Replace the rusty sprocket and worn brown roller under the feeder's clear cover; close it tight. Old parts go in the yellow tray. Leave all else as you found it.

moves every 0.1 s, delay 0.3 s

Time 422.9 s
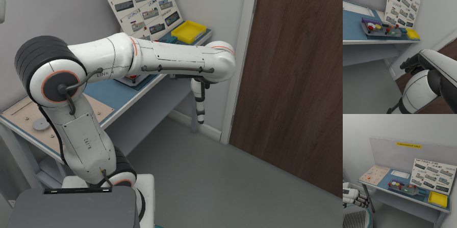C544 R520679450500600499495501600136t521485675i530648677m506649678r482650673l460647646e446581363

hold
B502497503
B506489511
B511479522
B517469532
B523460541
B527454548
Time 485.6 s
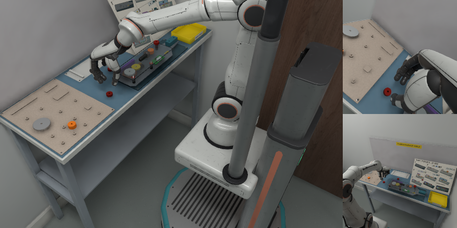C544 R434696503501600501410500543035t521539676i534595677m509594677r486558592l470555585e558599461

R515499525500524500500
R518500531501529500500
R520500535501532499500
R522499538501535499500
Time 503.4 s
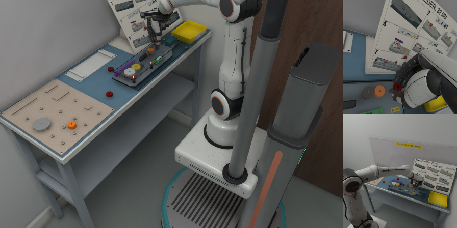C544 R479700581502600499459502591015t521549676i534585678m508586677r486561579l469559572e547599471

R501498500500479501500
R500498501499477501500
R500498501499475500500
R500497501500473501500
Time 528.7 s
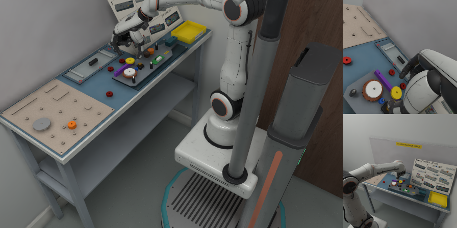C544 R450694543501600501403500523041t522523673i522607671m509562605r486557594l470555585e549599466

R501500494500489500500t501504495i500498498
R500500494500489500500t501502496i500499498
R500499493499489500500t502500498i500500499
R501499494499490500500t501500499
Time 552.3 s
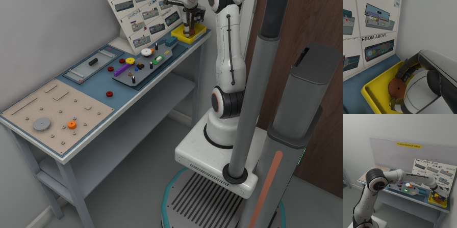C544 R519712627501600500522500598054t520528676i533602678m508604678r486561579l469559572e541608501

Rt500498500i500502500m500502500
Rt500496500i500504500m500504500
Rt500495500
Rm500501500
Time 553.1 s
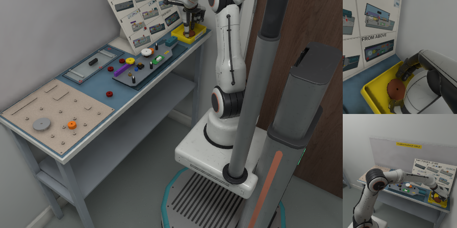C544 R519712627501600500522500598066t520522676i533608678m508610678r486561579l469559572e541608501

R500471499t501502500i500501500r501495505l501496504
R499466498500499500500r499497508l501499506
R496468494500498500500t501502500r499499505l502497505
R491475489500496500500r499500504l501499507
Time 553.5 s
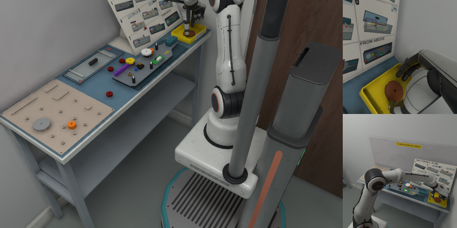C544 R519707627501600500522499598067t520521676i533608678m508609678r487560581l468559573e541607500

R485485481500493500500t501501500r500500503l501499506
R479493475500490500500r500500503
R473497468500488500500r500500503
R468499463499486500500r500500503
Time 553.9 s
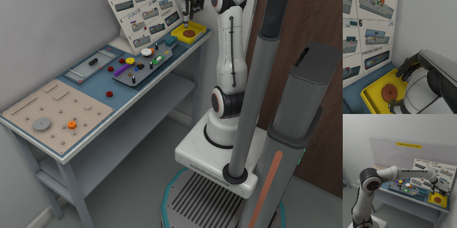C544 R516695624501600501517499598065t521523676i534609678m508609678r486557588l470555581e542605494

R463499457499483500500r500500503
R459499453499481501500
R458499451499481501500
R457500450499481501500r500500501
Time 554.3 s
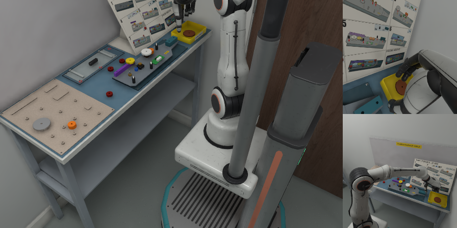C544 R504694609502600501498499600065t521523676i534609678m508609678r486557592l470556584e544602484

R457500451499480501500
R457500451499480501500
R457499451499480501500
R456500450498481501500
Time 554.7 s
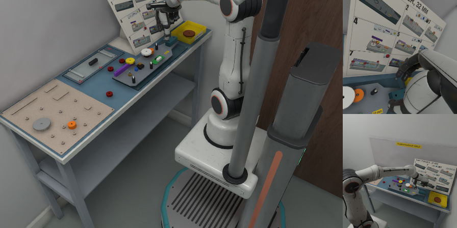C544 R486694588502600502469499595065t521523676i534609678m508609678r486557593l470556584e547599471

R456500450498481501500
R457500451498480502500
R456500450498480502500
R456499450498480501500
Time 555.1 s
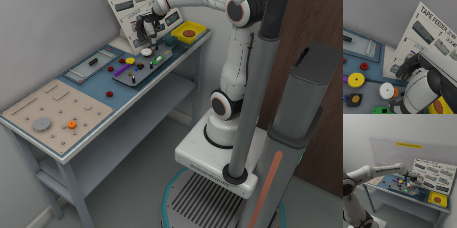C544 R468694566502600503443499582065t521523677i534609678m508609678r486557594l470556584e551599464

R456500450498480501500
R456500450498480501500
R456500450498480501500
R455499450498480502500
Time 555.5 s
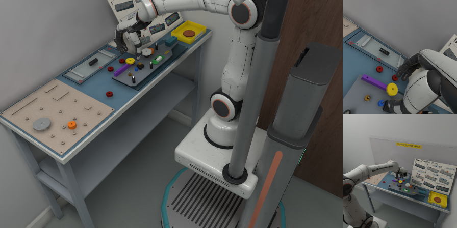C544 R449694545501600502421500561065t521523677i534609678m508609678r486557594l470556584e553599462

R457499451498481502500
R457499451499481502500
R457500451499480501500
R456500450498480501500
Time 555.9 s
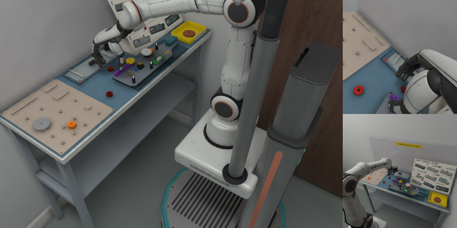C544 R431694523501600502406500535065t521523677i534609678m508609678r486557594l470556584e549599465

R455499450498480502500
R456499451498480502500
R456499451498480501500
R456499451498481501500
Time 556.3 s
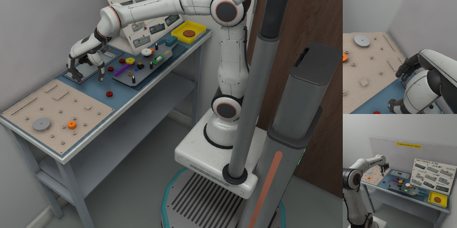C544 R412694501501600502400501507065t521523677i534609678m508609678r486557594l470556584e540600468

R457499451498481502500
R460500454498482502500
R464500459498484501500
R469501466499486501500
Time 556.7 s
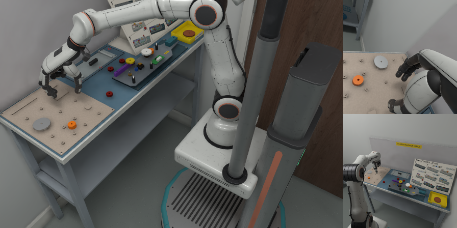C544 R394694479501600501403501477065t521523677i534609678m508609678r486557594l470556584e525603470

R476506473499489502500
R482513480498492502500
R489519488
R495521495499498501500
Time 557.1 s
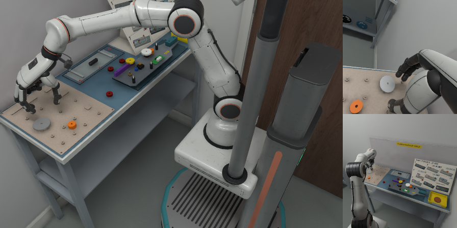C544 R379695462500600501411501455065t521523677i534609678m508609678r486557594l470556584e509610469

R499513499
R501504500
hold
hold
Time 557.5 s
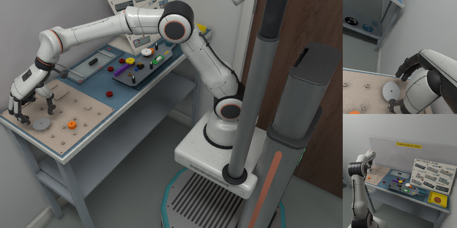C544 R375703457500600500414500449065t521523677i534609678m508609678r486557594l470556584e502614469

R501499501
hold
R501498501
R502498502
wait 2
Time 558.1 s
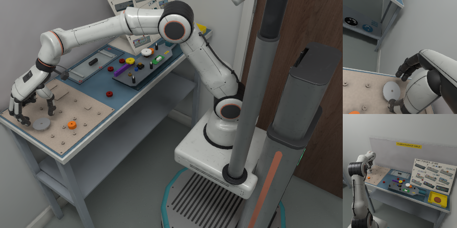C544 R375704457499600500414499449065t521523677i534609678m508609678r486557594l470556584e501614469

hold
R500506500
R500513499
R501516499
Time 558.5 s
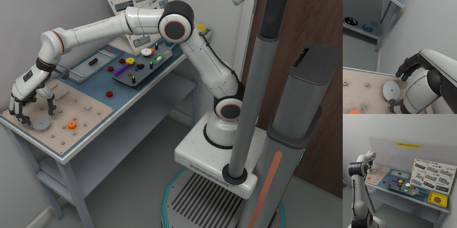C544 R375703458499600500414499449065t521523677i534609678m508609678r486557594l470556584e502614469

R501513500
R502511500
R501509500
R501504500
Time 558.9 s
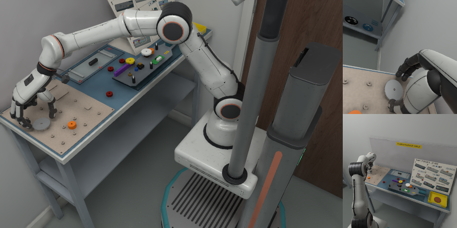C544 R375708457499600500414499449065t521523677i534609678m508609678r486557594l470556584e500615469

hold
hold
Rt500505500i500496500m500495500
hold
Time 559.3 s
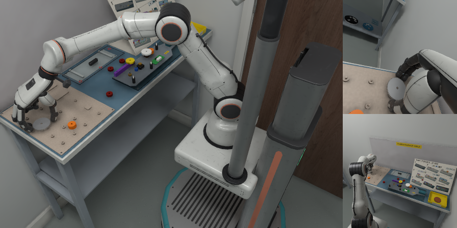C544 R375712457499600500414499449065t521523676i534609678m508609678r486557594l470556584e499616469

Ri500496500m500495500
Rt500504500i500496500m501495500
Rt500499500i500496500m501500499
Rt500502500i500501500m500499499
Rt500507499i500499500m500497499r500500498l500500499
Rt501511499i500497500m499494499r500500496l501500496
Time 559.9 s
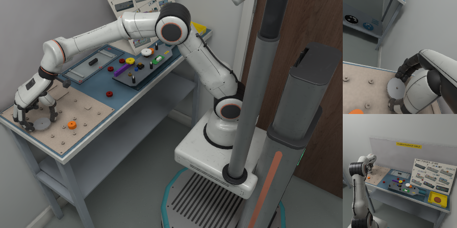C544 R375712457500600500414500449058t522525677i534604678m509604679r486557594l470556584e499616469

R502499500t501512498i499495499m500494499r500500496l501501496
R501496500t501512498i499495499m500493498r500500496l501501496
R501492500i499494499r500500496l501501496
R501487501t500511499r500500496
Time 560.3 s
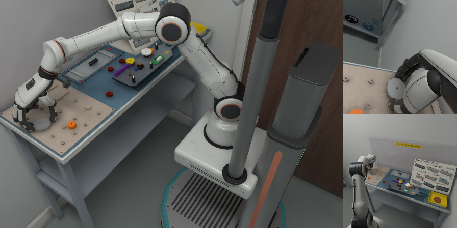C544 R375712457499600500414500449057t522526676i534604678m509604678r486557591l470556582e499616469

R505485503m500493499r500501496l500501497
R509486507r500501496l500501497
R516489513
R523493519t501512498i500496499r499501496l500501497
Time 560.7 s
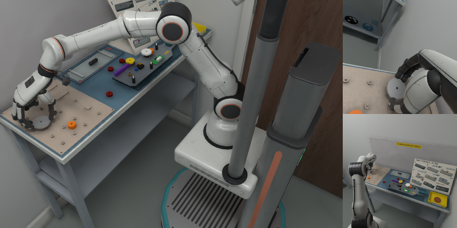C544 R375709458499600500414499449056t522527676i533604678m509604678r486557586l470557577e500615469

R530495525
R535495530
R539495533r500502498l500501499
R540496534
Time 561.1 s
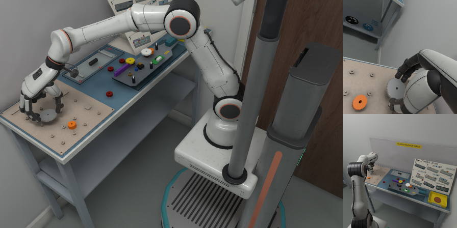C544 R382705464499600500414499450056t522526677i534603678m509604678r486558582l470558574e506612470

R540496534
R539496533r499502499
R539496534
R540496534
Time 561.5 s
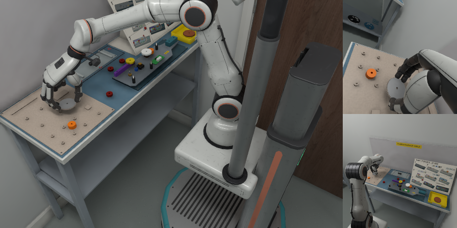C544 R398704479498600499414498450056t522527677i534604678m509604678r486560580l469560572e518606473

R540495534
R540495534
R540496534
R539497534
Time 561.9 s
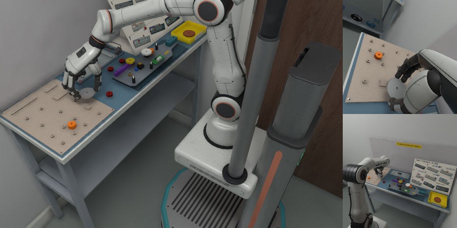C544 R415702493497600499414497450056t522527677i534604678m509604678r485561579l469560572e528603474

R539497535
R537498535
R536498536
R534499535
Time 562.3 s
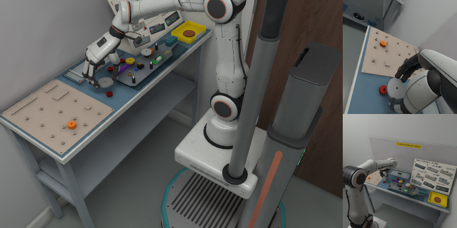C544 R431700508497600499414497450056t522527677i534604678m509604678r485561579l469560572e536601474

R530500531
R524501525
R516503518
R510507511
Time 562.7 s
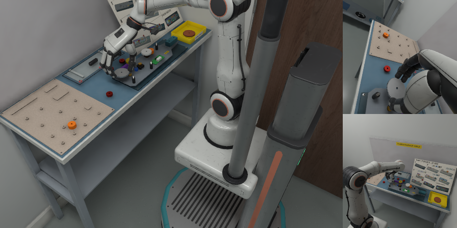C544 R446700523497600499414497450056t522527677i534604678m509604678r485561579l469560572e540601475

R504508504
R501504501
hold
R501499500
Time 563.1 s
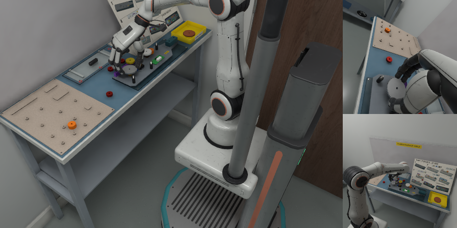C544 R452702530498600499414498449056t522527677i534604678m509604678r485561579l469560572e539601478

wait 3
R500500499
hold
R501499499
hold
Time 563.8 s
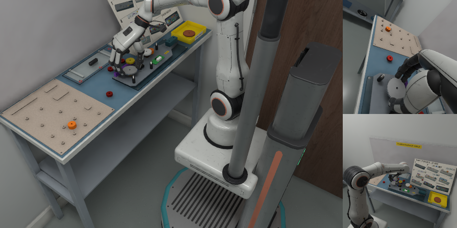C544 R452703530499600499414498449056t522527677i534604678m509604678r485561579l469560572e539601478

hold
R500500500
hold
R500501500
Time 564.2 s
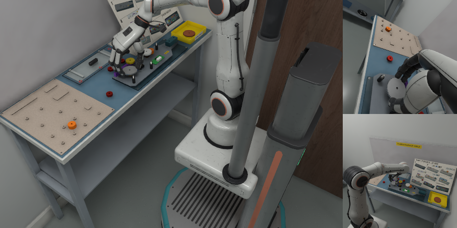C544 R452703530499600499414498449056t522527677i534604678m509604678r485561579l469560572e539601478

R500502500
R501504500
R501504500
R501504500
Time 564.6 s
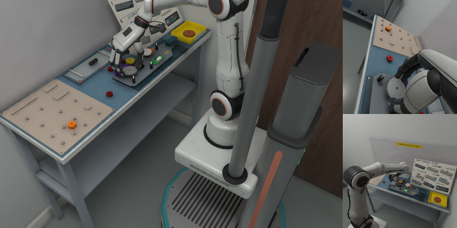C544 R451703530499600499414498449056t522527677i534604678m509604678r485561579l469560572e539601478

R501504499
R501504499
R501504500
hold
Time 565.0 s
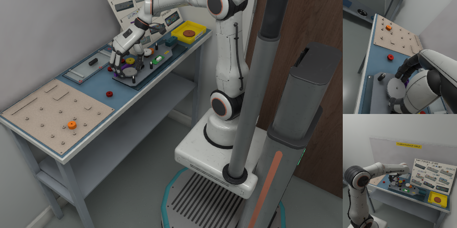C544 R451705530499600499414499449056t522527677i534604678m509604678r485561579l469560572e538601479

hold
hold
Rt501506499i500498500m500496499
Rt500499500i500499500m500499500
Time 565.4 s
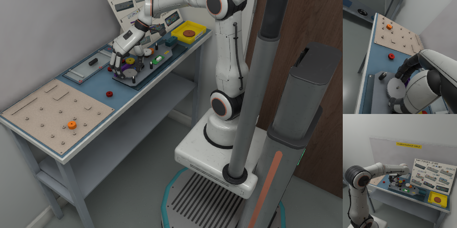C544 R451707530499600499414498449056t522527677i534604678m509604678r485561579l469560572e538601479

Ri500501500m500501500
Rt500498500i500502500m500502500
Rt500498500i500503500m500502500
Rt500497500i500503500m500503500
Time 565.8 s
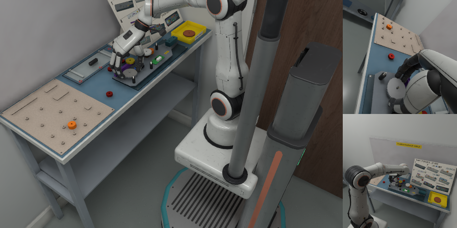C544 R451707530499600499414498449058t522525677i534604678m509604679r485561579l469560572e538601479

Rt500498500i500502500
Rm500503500
R500495499
R500487499
R501479501500501500500t500501500m500502500r501499502l500499502
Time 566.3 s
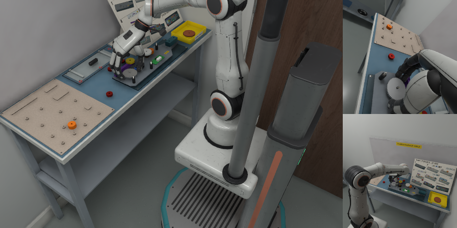C544 R451707530499600499414498449064t522523677i534608678m509607678r485561579l469560572e538601479

R503475503500502500500m500501499r501498506l500497504
R505478508500505500500i500501500m500500499r501498505l500497508
R508486514500508500500r500498509l500499504
R511495521500511499500r499499506l502497505
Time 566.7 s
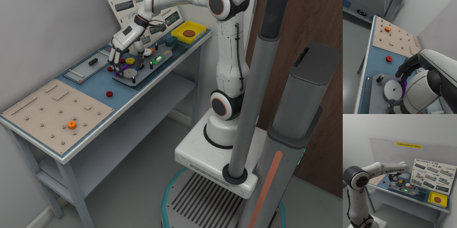C544 R451701531499600499413498450065t522523677i534608678m509610679r486560580l468559573e539601478

R514498528500515499500r499500505l502498504
R517499533500519499500r500500503
R520499538501521500500r500500503l501500502
R520500539501521500500l500501502
